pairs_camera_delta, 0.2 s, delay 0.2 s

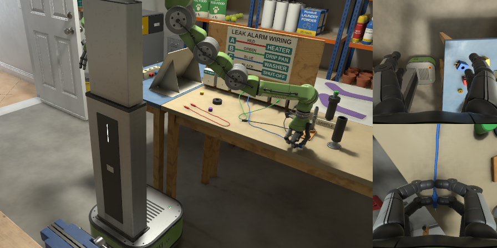R 499 99 1464, -5 89 46, 86 -20 47, 0, tips 18 -7 130, 18 7 130, -18 10 129, -18 -10 129. L -589 -373 2002, -5 89 46, 64 -32 70, 126, tips 18 74 147, 18 -74 147, -18 -74 147, -18 74 147. Base. Camera 746, 5 -89 -46

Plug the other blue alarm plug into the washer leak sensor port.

R: position x=+0 y=-8 z=-4 rotation rx=+0.0 ry=+0.0 rz=+0.1 thumb thumb_x=+0 thumb_y=+17 thumb_z=-13 index index_x=+0 index_y=-26 index_z=-21 middle middle_x=+0 middle_y=-23 middle_z=-16 ring ring_x=+0 ring_y=+23 ring_z=-16 | L: position x=-1 y=+0 z=+0 rotation rx=-0.1 ry=+0.1 rz=-0.1 | base forward=+0 left=+0 turn_left=+0.0
